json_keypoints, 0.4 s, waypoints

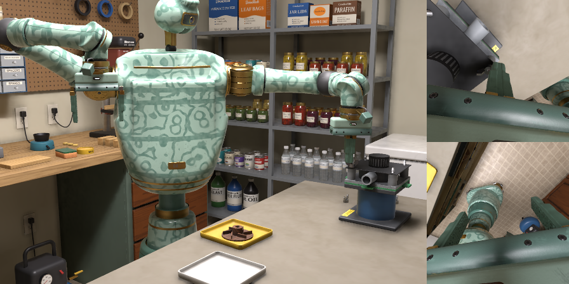R 363 -242 332, 0 0 -100, 0 -100 0, 110. L 434 471 196, -1 -1 -100, -24 -97 1, 0. Base. Camera 1687 -214 493, -96 21 -18, 22 98 0
{"right": {"points": [362.7, -241.7, 452.1, 362.6, -176.8, 332.1, 362.6, -306.8, 332.2]}, "left": {"points": [434.8, 471.8, 316.1, 431.7, 461.5, 196.2, 436.5, 480.9, 196.1]}, "base": [0.0, 0.0, 0.000]}

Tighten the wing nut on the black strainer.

{"right": {"points": [362.4, -242.0, 452.2, 362.3, -177.0, 332.2, 362.3, -307.0, 332.2]}, "left": {"points": [406.6, 476.3, 316.1, 403.3, 465.3, 196.2, 408.0, 484.8, 196.0]}}
